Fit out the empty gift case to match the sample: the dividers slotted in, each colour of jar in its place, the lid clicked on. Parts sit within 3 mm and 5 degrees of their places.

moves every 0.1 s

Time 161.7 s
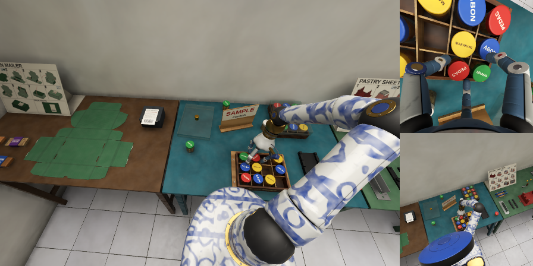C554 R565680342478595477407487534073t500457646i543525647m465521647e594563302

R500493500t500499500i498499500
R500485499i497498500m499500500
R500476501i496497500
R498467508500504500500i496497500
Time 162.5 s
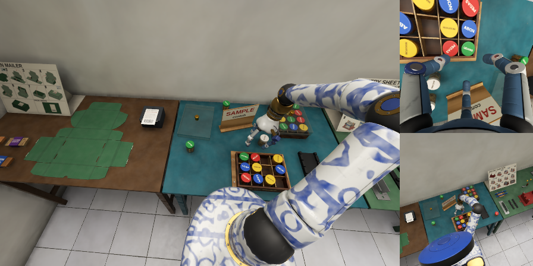C554 R562658354473594482417486554070t500457646i538522647m463522647e588555297

R491483533500519502500e496503509
R490485534500519501500
R491487535500519501500
R491489536500519502500
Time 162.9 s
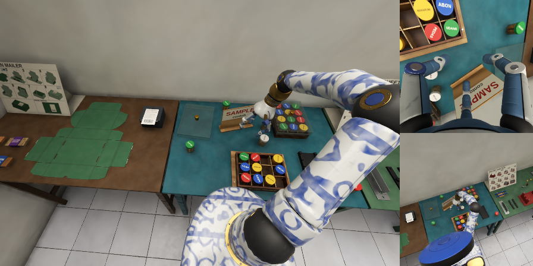C554 R557652369467594490435486575070t500457646i538522647m463522647e586556302

R490490536501519502500
R490492537501519501500
R490493537501519501500
R490495538501519501500
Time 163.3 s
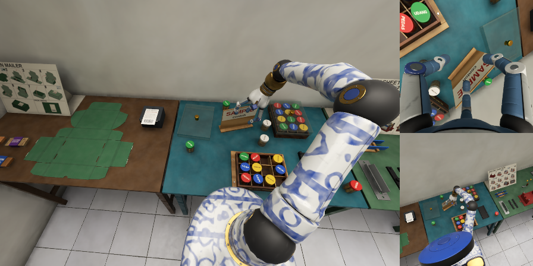C554 R553648385464593500460485590070t500457646i538522647m463522647e582559310

R490496538501520501500
R490498538502519501500
R490499538502519501500
R490500538502519501500
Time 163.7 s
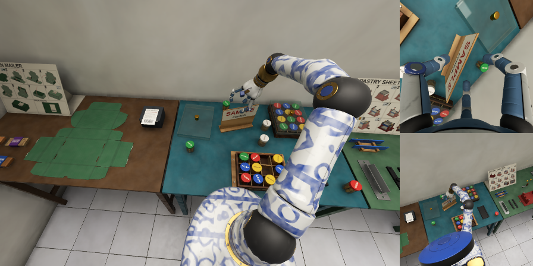C554 R548648403464593511487483598070t500457646i538522647m463522647e576563318

R489502538501519501500
R489504538502519501500
R490506538502519501500
R490508538502519500500
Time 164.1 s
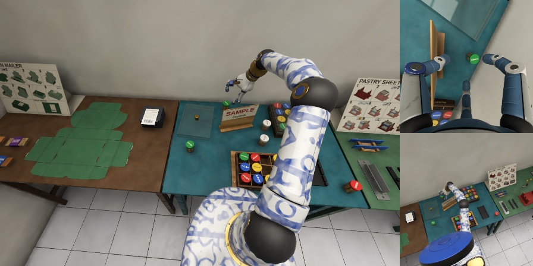C554 R544649417467592521512483598070t500457646i538522647m463522647e569570326

R491510538502520500500
R491514537502520500500
R492519535502519500500
R493526531502517500500
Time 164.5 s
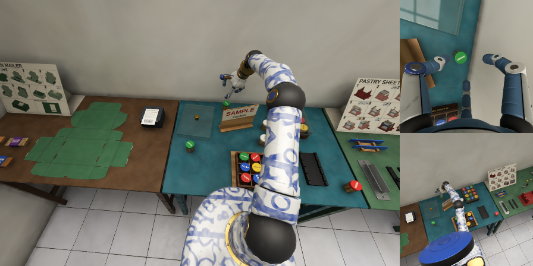C554 R540656435475592531543481588070t500457646i538522647m463522647e560581335

R495532526502514500500
R498534515502508500500
R500533506
R501526501
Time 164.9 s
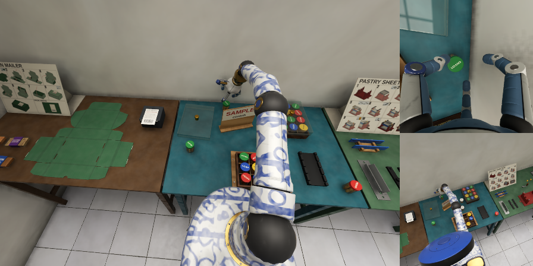C554 R539670441478591535552481583070t500457646i538522647m463522647e555593340

R501518500
R501509499
R500503499
hold
hold
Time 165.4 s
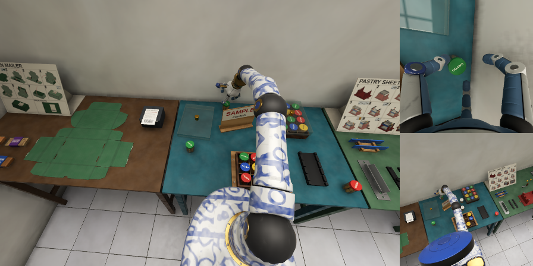C554 R539674441478591535551480583070t500457646i538522647m463522647e555595341

hold
R499505502500501499500
R499512504
R499515503
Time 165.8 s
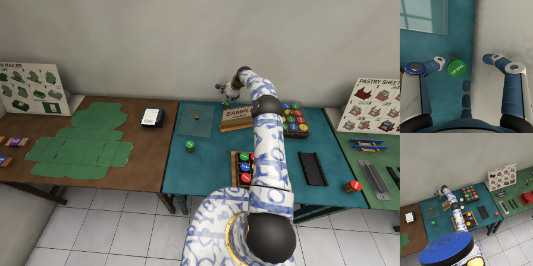C554 R539676442479591535552480583070t500457646i538522647m463522647e554598342

R500515501
R500512500
R500510499
R500505499
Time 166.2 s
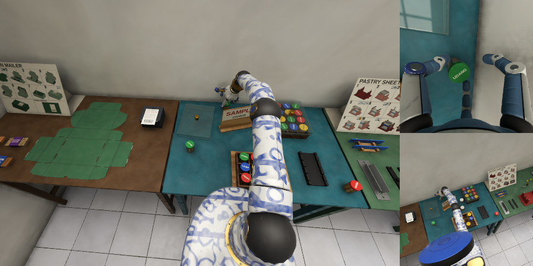C554 R538682442479591535552480583070t500457646i538522647m463522647e554601342

R500501500
hold
hold
Rt500510500m507496500
Rm506496500
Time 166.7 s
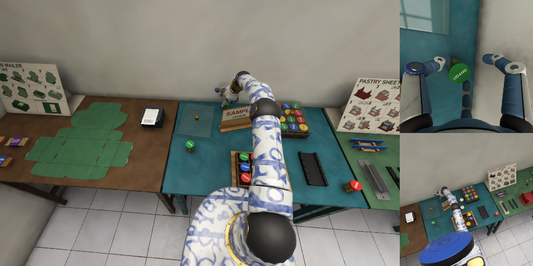C554 R538682442479591536552480583068t500459647i538522647m464521647e554602342

Rt500509500m506496500
Rm506496500
Rm506496500
Rt500501500m507496500
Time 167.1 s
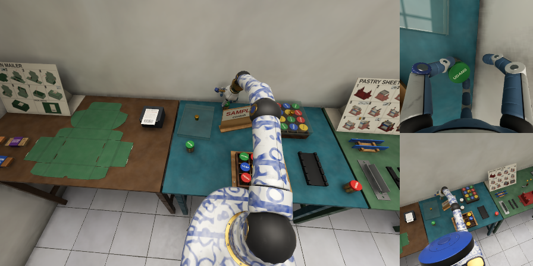C554 R538682442479591536552480583058t500467647i538522647m470517647e554602342

Rt500502500m507496499
Rt500503500m508495498
Rt500505499m508493497
Rt500507499m508492497
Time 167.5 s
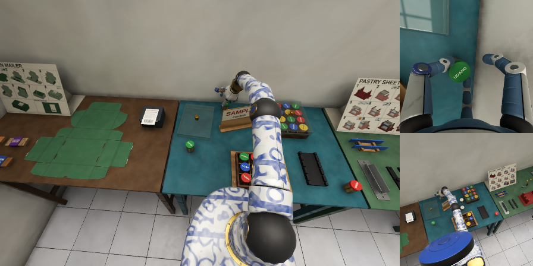C554 R538682442479591536552480583056t500466647i538522647m475517647e554602342

Rt500508498m507490497
Rt500509497m506489497
R500498500
R501489499
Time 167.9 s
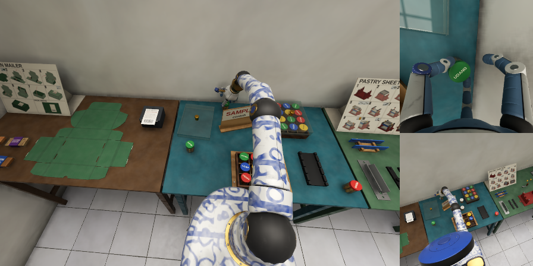C554 R538682442479591536552480583055t500467647i538522647m474516647e554602342

R502477498
R505465495
R507456491499499500500e510468490
R508452486499498500500e513463486
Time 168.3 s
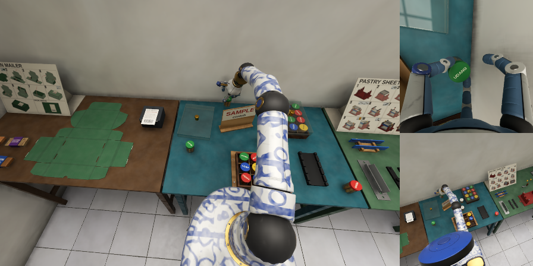C554 R540668440479591535552480583055t500467647i538522647m474516647e556591339

R510451482500498500500
R512453477500498500500
R514456471499498500500
R516462465499497500500
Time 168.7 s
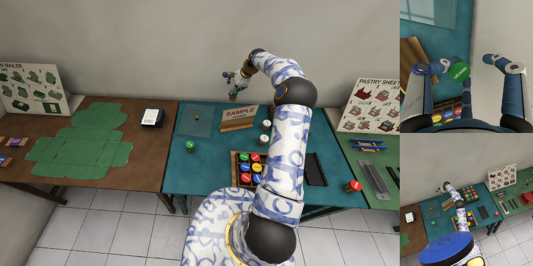C554 R545648430478591535549479585055t500467647i538522647m474516647e562571330

R517469460
R518477456499498500500
R518483453499497501500
R519491451
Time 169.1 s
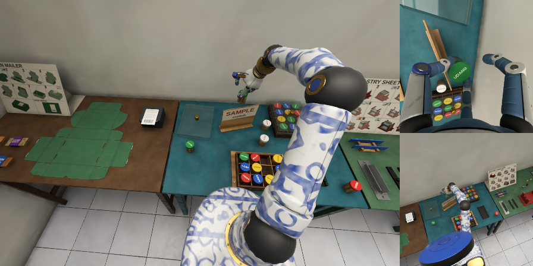C554 R553638412477591535546479586055t500467647i538522647m474516647e568554313

R520497450499498500500
R519503449499497500500
R518507449
R519510450499498500500
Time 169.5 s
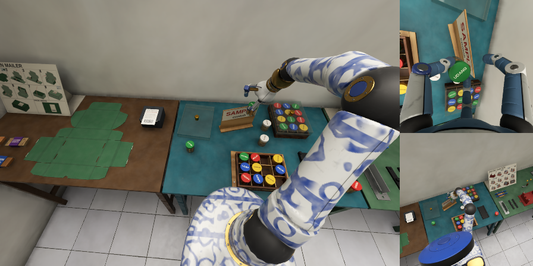C554 R561638390476591534544479587055t500467647i538522647m474516647e571544297

R519512451499497500500
R518515451e508492470
R518516452499498501500
R518517452499498501500
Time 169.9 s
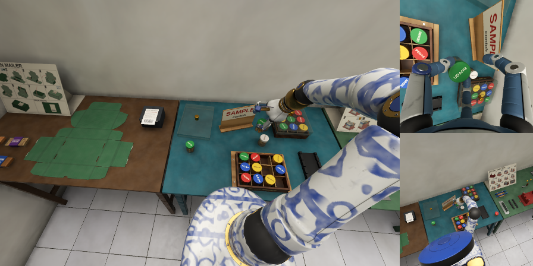C554 R568644371476591533542479588055t500467647i538522647m474516647e574540283

R518518452499498500500
R518519453499498500500
R518520453499497500500
R518520453
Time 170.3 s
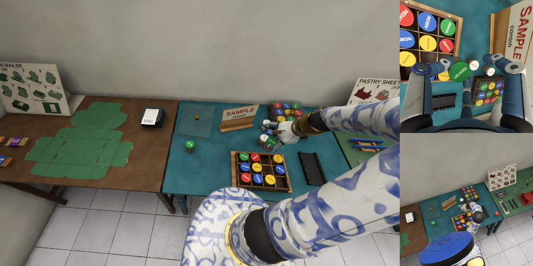C554 R577653348474591532538479590055t500467647i538522647m474516647e577539273

R518519453499498500500
R518517455499498500500
R518515458499498500500
R516512464
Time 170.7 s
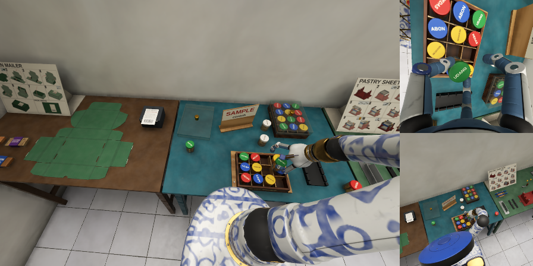C554 R585660329473591531536479591055t500467647i538522647m474516647e581540263

R513508471
R510505478
R508503484
R505501492
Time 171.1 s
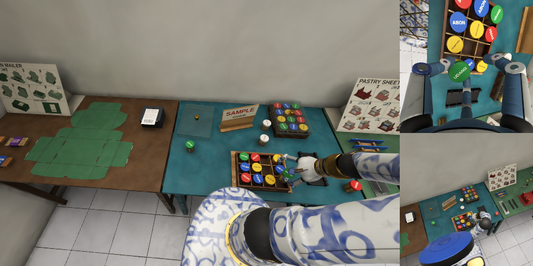C554 R590663318473591531536480591055t500467647i538522647m474516647e583540258

R501501498
hold
hold
hold
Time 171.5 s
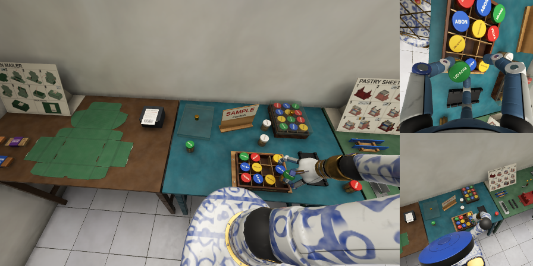C554 R590663318473591531536480591055t500467647i538522647m474516647e583540258

R502502502499499501500
R503505504498499502500
R502515503
R500524501
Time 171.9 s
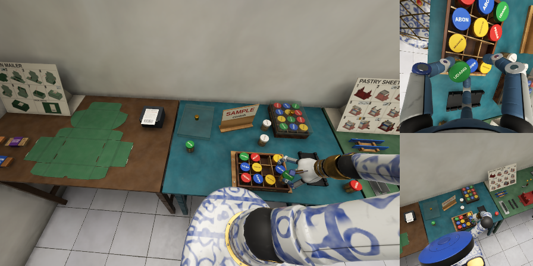C554 R591667319471591529535482592055t500467647i538522647m474516647e587543259

R500528500
R500528500
R500523500
R500516500
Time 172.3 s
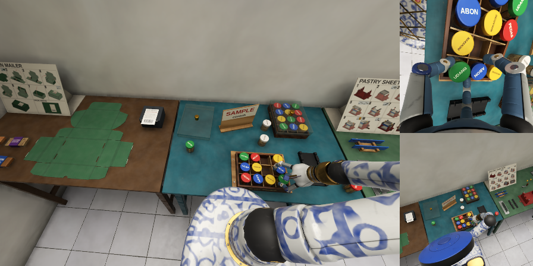C554 R591679319471591529535482592055t500467647i538522647m474516647e597551262

R500508500
hold
hold
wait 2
R500500500
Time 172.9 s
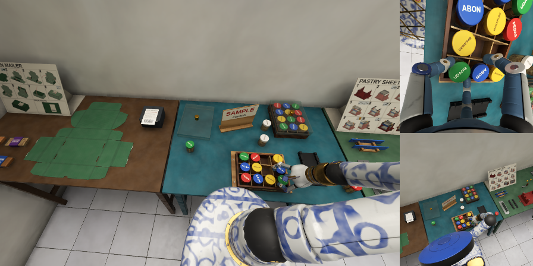C554 R591680319471591529535482592055t500467647i538522647m474516647e599552263

R500501500
hold
hold
R499500500
hold
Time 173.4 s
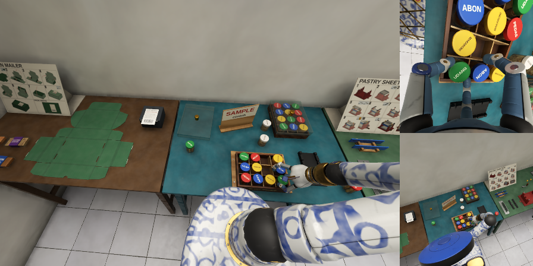C554 R591681319471591529535482592055t500467647i538522647m474516647e599552263

R500500500t500501500m501498499
Rt500501500m500499500
Rt500499500i501500500m499500500
Ri501501500
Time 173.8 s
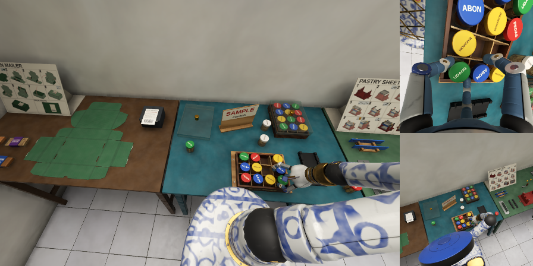C554 R591681319471591529535482592057t500466647i538522647m473517648e599552263

R500499500t500498500i502501500m499500500
Rt500498500i503502500m498501500
R500498500t500493499i506503500m494503499
R500498500t500492500i505503500m490505499
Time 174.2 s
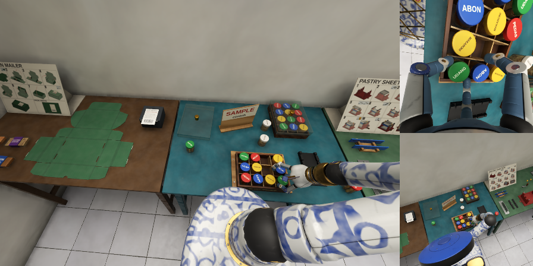C554 R591680319471591529535482592063t500463647i540523647m471518648e599552263

R500497500t500494500i502502500m492504499
R500495500i499500500
R500493500i497499500m498500500
R503488500i496498500
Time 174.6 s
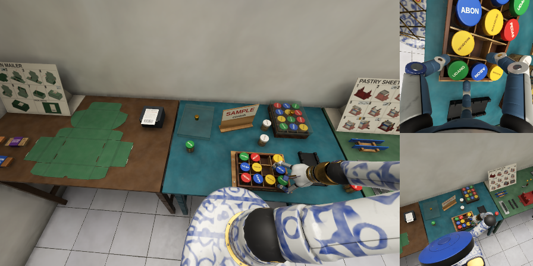C554 R591678319471591529535482592074t500457647i542525647m463522647e597551262

R510483499i496497500
R525484498499501500500i496497500
R539488497499501499500
R548492497499501499500
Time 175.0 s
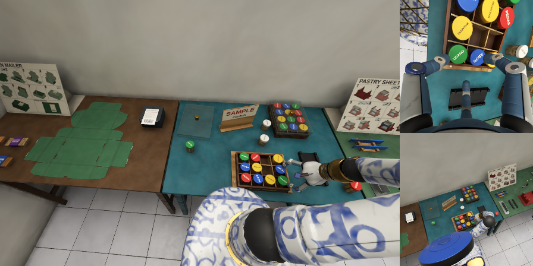C554 R601672318472592528536483592070t500457647i538522647m463521647e594548261

R553495496499502499500e513511496
R554497496498502498500e516514498
R554498496498502498500
R553499497498502498500
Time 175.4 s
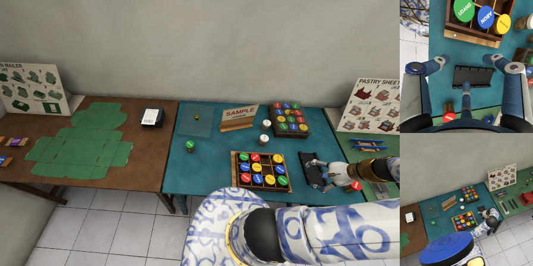C554 R624670317474593527538484591070t500457647i537521647m463521647e601554260

R553500497498502497500
R553501497
R553502496499502498500
R551503496498502498500
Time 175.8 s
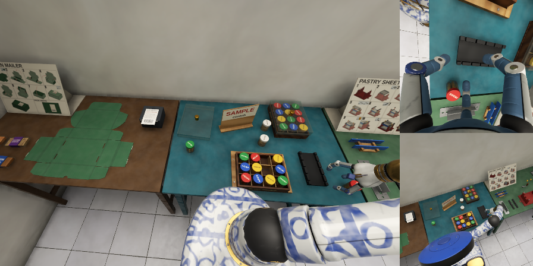C554 R648670316477594526540485591070t500457647i537521647m463521647e609564262

R547504497498502497500
R539505499
R532505498499501498500
R522506499
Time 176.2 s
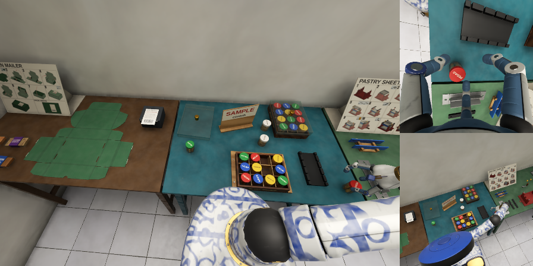C554 R664672315479595524541486590070t500457647i537521647m463521647e616575265

R514506500
R507504500
hold
R500500500
